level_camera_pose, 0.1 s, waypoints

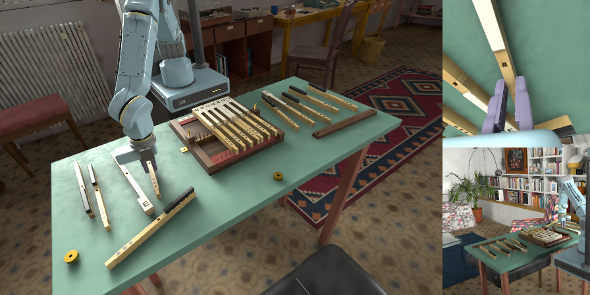R -237 452 486, 0 100 1, 92 0 39, 12. Base. Camera 479, -5 63 78, 100 8 0
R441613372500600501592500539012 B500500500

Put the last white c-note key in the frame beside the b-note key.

R441608372500600501592500539000
